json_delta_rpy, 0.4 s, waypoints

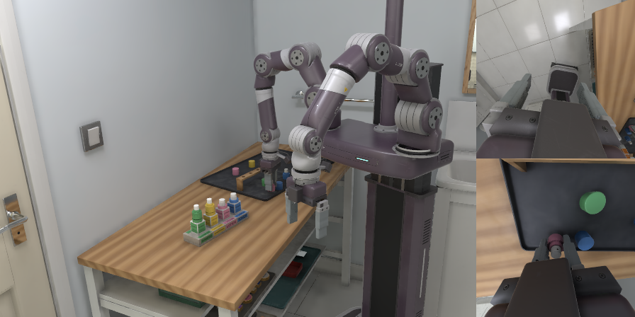R 123 -416 37, 0 -1 -100, -90 -43 0, 31. L 482 172 212, 0 0 -100, 0 -100 0, 94. Base. Camera 1182 909 742, -53 -78 -32, -82 58 -5

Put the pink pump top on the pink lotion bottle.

{"right": {"position": {"x": 46.5, "y": 15.8, "z": 39.6}, "rotation": {"roll": 0.0, "pitch": 0.3, "yaw": 32.0}, "grip": 0.22}, "left": {"position": {"x": 0.1, "y": 0.5, "z": 0.1}, "rotation": {"roll": -0.1, "pitch": -0.1, "yaw": 0.0}}, "base": {"forward": 0.0, "left": 0.1, "turn_left": 0.0}}
